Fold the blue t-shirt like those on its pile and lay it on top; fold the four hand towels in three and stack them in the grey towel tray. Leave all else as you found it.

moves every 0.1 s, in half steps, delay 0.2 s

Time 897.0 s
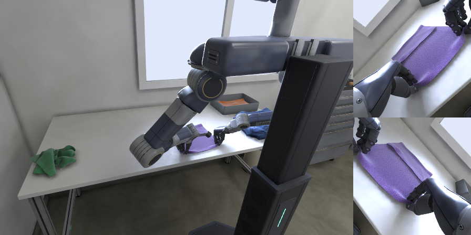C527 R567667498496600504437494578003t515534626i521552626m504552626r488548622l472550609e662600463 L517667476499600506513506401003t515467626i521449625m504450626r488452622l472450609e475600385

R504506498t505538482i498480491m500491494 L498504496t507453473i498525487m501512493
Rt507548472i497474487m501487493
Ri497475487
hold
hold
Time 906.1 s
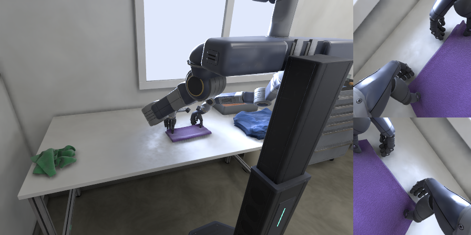C527 R541666551508599492432511572050t515514624i521579626m504580625r487580621l472582609e621591499 L497666531501599489509489401050t515486624i521421625m504420625r487420622l472418610e477590438

R502508496t499500500 L500506498
hold
hold
hold
L500506496
R504510496 L500508496
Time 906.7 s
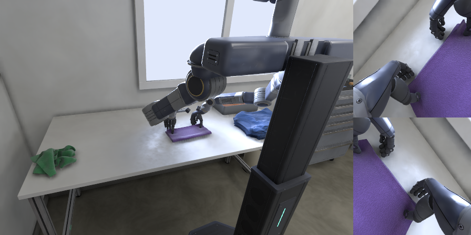C527 R540666551507599492432511573050t515514624i521579625m504580625r487580621l472582609e620591499 L497667531501599489509489401050t515486624i521421625m504421625r487420622l472418610e478590438

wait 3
Ri501501500
Li500500501
hold
Rt499500501 L500510496
hold
Rt500504500i500496500m500496500r500496500l500496500 Lt500496500i500505500m500504500r500504500l500502499
R504510496t500505500i500495500m500495500r500495500l500495500 L502510492t500495500i500506500m500505500r500505500l500503499
R506510494m500495500r500495500l500495500 L502508490m500505500r500505500l500504500
R508510492i500495500m500495500r500495500l500495500 L500508488t500495500i500507500m500505500r500505500l500506500
R508510492t500505499i500495500m500495500r500495500l500495500 L500508490t501496500i500507500m500505500r500505500l500506500
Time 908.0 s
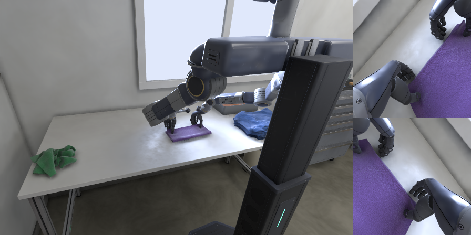C527 R541666551508599492432511573044t515516625i521576625m504575625r487575621l472577609e621591499 L497667531501599490509490401043t514484624i521426626m504425625r487425622l472421609e478591438

R508510492t500505500i500495500m500495500r500495500l500495500 L502508490t500496500i500507500m500505500r500506500l500505500
R508510492t500505500i500495500m500495500r500495500l500495500 L502508490t500496500i500507499m500505499r500506500l500505500
R508510492i500495500m500495500r500495500l500495500 L502508488i500507500m500505500r500506500l500505500
R508510490t500504500i500495500m500495500r500495500l500495500 L500508488t501497501i500506500m500505500r500506500l500505500
R508510490t500504500i500495500m500495500r500495500l500495500 L500508488t501497501i500506500m500504501r500506500l500505500
